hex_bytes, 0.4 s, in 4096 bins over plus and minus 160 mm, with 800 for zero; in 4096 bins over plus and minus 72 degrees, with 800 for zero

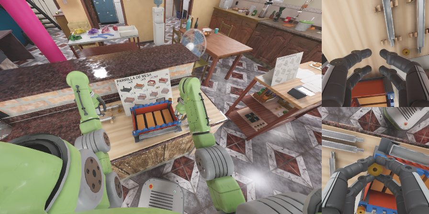R 130 569 376, 1 100 1, -83 1 -56, 0, tips 19 -8 146, 18 7 145, -18 6 145, -18 -7 146. L -385 561 407, 0 100 0, -7 0 100, 13, tips 19 15 146, 18 -15 146, -18 -15 147, -18 15 146. Base. Camera 1673, 0 78 63, 100 0 0

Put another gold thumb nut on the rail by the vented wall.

81683D82D8077FD7B4FFF800800800800800800800800800800800800800800800800800800E56800800800800800800800800800800800800800800800
